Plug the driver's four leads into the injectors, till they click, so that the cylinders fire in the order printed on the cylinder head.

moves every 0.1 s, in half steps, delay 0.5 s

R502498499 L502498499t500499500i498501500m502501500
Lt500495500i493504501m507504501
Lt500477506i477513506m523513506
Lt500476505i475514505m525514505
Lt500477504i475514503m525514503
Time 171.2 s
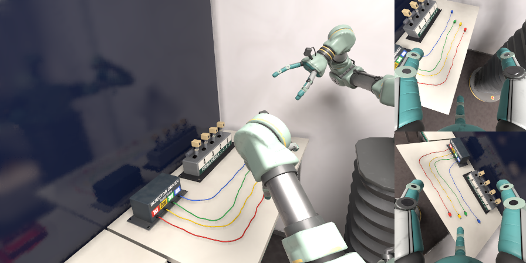C521 R585554480427568498495497600142t500418647i571541647m429541647e661555527 L537581388523562575590458507142t500582647i571459647m429459647e546584291

Lt500486501i475514500m525514500
Lt500489499i476514497m524514497
Lt500491498i478513497m522513497
Lt500490497i480512496m520512496
Lt500489496i486508497m514508497
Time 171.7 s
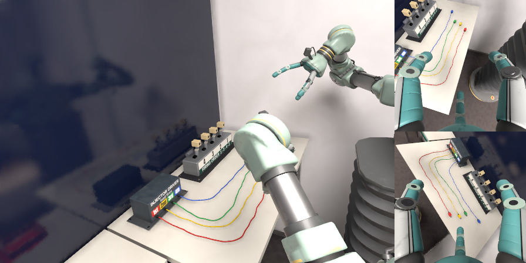C521 R585554480427568498495497600142t500418647i571541647m429541647e661555527 L537581388523562575590458507094t500558652i546473652m454473652e546584291

hold
hold
Lt500498499
hold
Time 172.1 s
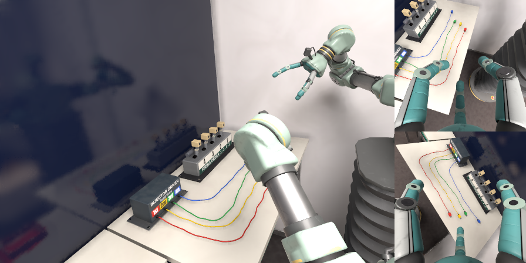C521 R585554480427568498495497600142t500418647i571541647m429541647e661555527 L537581388523562575590458507050t500546651i523487649m477487649e546584291

L504496499
L506496498
hold
hold
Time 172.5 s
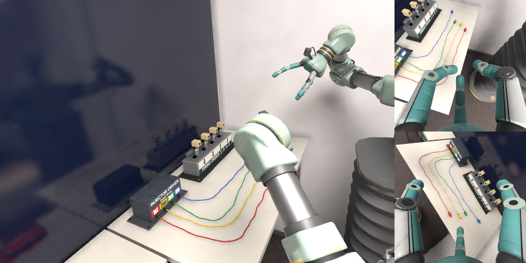C521 R585554480427568498495497600142t500418647i571541647m429541647e661555527 L537581388523562575590458507026t500536647i512493647m488493647e546584291

L504496499
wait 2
R502496499 L503496501
R498488494 L499496511501498496500
R493478490500504500500 L496494526501494489500
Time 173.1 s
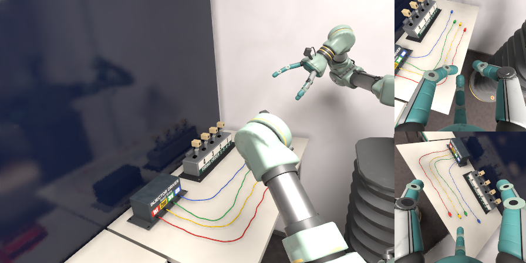C521 R585554480427568498495497600142t500418647i571541647m429541647e661555527 L537580388523562575590458507026t500535647i512493647m488493647e546584291

R482462483500512500500 L486490555499488477500
R473450475500522500500 L479484582498482467500
R468442472500532500500 L473476615497476457500
R466440471500540500500 L476470639493474452500
R470444472500546500500 L483466654489472451500
R473446473501548502500 L494462661485472452500
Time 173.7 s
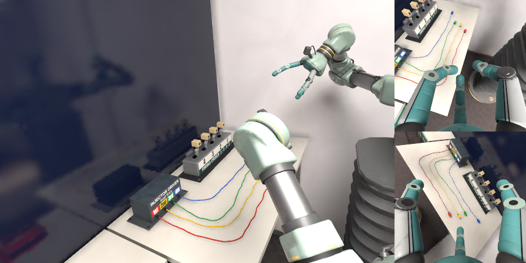C521 R584552479427568500497497600142t500418647i571541647m429541647e658552527 L537580391524561575588454510026t500535647i512493647m488493647e544585294

R477450474501550502500e453390443 L503464665482470455500e464474668
R477452474501548502500e464390438 L512466666479470458500e475466669
R478454476501548502500e470390432 L522476665476470463500e487462667
R476454476501548502500e473394427 L528484665473470468500e498456662
